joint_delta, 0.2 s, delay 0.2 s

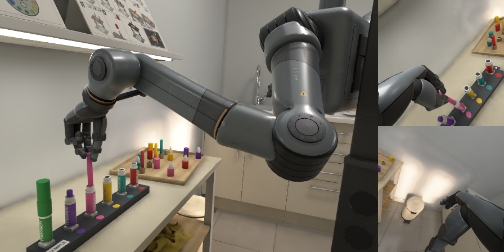R joints 48 146 -79 130 -48 22 159, 380 -424 282, 0 -1 -100, 100 -1 0, 96, tips 17 -13 122, 29 106 123, 6 107 125, -18 107 121. L joints -32 37 40 127 56 -73 -3, 345 550 174, 2 0 -100, -99 -15 -2, 3, tips 19 -35 124, 24 -55 122, 6 -54 120, -13 -40 67. Torso joints 685. Base. Camera -230 813 358, 69 -70 -18, -71 -71 4

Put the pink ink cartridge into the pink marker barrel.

L498495494499495506497497t500492498i500504499m500504498r500500500 B500500500
